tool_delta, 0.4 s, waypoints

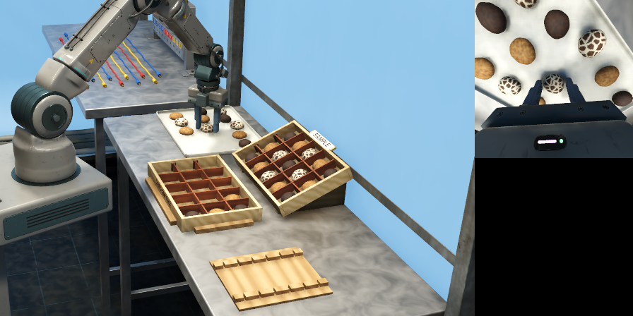R -55 828 2064, 1 100 1, 91 0 -42, 48. Base. Camera 1706, 2 41 91, 100 -4 0

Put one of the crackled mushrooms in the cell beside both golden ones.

R500500500500500500494 B500500500
